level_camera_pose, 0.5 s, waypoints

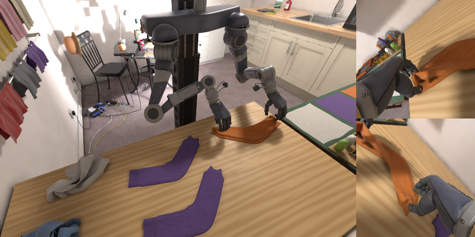R 211 620 626, 2 100 -2, 56 -2 -83, 39, tips 15 20 124, 21 74 125, 4 74 125, -12 75 122, -27 77 109. L 498 619 687, 2 100 -2, -56 3 83, 40, tips 15 -20 124, 21 -74 125, 4 -75 125, -12 -75 122, -28 -77 109. Base. Camera 1449, -2 67 74, 100 3 0
R553655407502600498556498417039t500500500i500500500m500500500r500500500l500500500 L624655422502600498444503583040t500500500i500500500m500500500r500500500l500500500 B500500500

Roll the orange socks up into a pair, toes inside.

R553649407502600498556498417039 L624649422502600498444503583040
